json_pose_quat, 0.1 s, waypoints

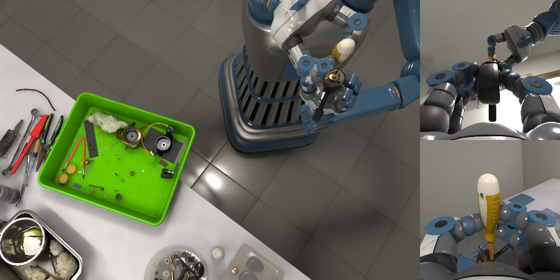R 445 -176 471, 86 50 -13, 43 -83 -34, 12, tips 0 -18 106, 15 17 109, -15 16 108. L 419 -125 324, 5 -16 99, -57 -82 -11, 22, tips 0 23 115, 15 -22 117, -15 -22 117. Camera 687 -402 901, -31 4 -95, 14 99 0
{"right": {"position": [0.445, -0.176, 0.471], "rotation": [0.282, -0.749, -0.066, -0.595], "gripper": 0.012, "thumb": [0.000, -0.018, 0.106], "index": [0.015, 0.017, 0.109], "middle": [-0.015, 0.016, 0.108]}, "left": {"position": [0.419, -0.125, 0.324], "rotation": [0.294, 0.049, -0.071, 0.952], "gripper": 0.022, "thumb": [0.000, 0.023, 0.115], "index": [0.015, -0.022, 0.117], "middle": [-0.015, -0.022, 0.117]}}

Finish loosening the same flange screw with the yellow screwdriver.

{"right": {"position": [0.445, -0.175, 0.469], "rotation": [0.258, -0.762, -0.027, -0.593], "gripper": 0.000, "thumb": [0.000, -0.009, 0.100], "index": [0.015, 0.008, 0.103], "middle": [-0.015, 0.009, 0.104]}, "left": {"position": [0.419, -0.125, 0.325], "rotation": [0.337, 0.052, -0.067, 0.938], "gripper": 0.008, "thumb": [0.000, 0.007, 0.106], "index": [0.005, -0.007, 0.108], "middle": [-0.006, -0.009, 0.110]}}
